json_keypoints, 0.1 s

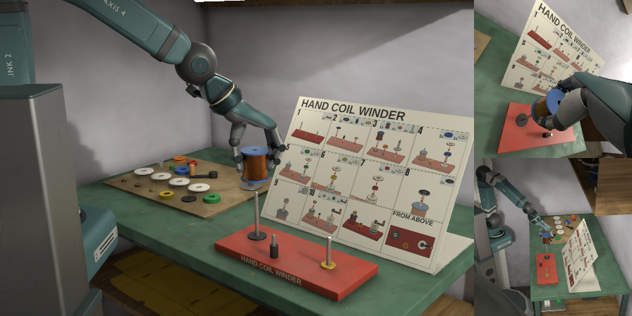R 235 -362 179, 0 0 -100, 40 -92 0, 42, tips 16 15 124, 24 72 125, 7 73 125. Base. Camera -767 -462 495, 95 13 -29, 13 -99 -4
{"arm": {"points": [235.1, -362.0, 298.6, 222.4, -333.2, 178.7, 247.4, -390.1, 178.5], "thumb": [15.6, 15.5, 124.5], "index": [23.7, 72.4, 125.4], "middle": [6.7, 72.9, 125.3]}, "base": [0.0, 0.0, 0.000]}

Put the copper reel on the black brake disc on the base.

{"arm": {"points": [237.3, -361.4, 277.5, 227.4, -339.3, 157.6, 246.6, -382.9, 157.5], "thumb": [17.6, 44.4, 117.6], "index": [22.0, 58.4, 122.3], "middle": [6.2, 57.6, 120.3]}}
